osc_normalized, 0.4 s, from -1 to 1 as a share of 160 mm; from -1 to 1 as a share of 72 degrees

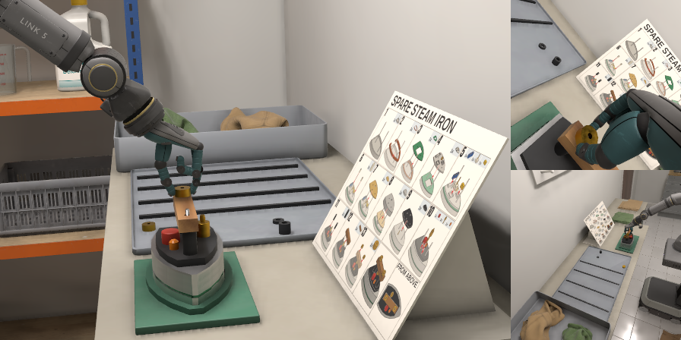R 508 42 150, 0 0 -100, 99 12 0, 11, tips 13 23 104, 13 54 105, 6 37 53. Base. Camera 453 -1154 467, 14 96 -24, 99 -15 -4

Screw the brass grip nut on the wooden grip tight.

[0.000, 0.003, -0.001, 0.000, 0.004, -0.255, 1.00, 0.000, 0.000, 0.000, 0.000, 0.000, 0.000, 0.000, 0.000, 0.000, 0.000, 0.000, 0.000]
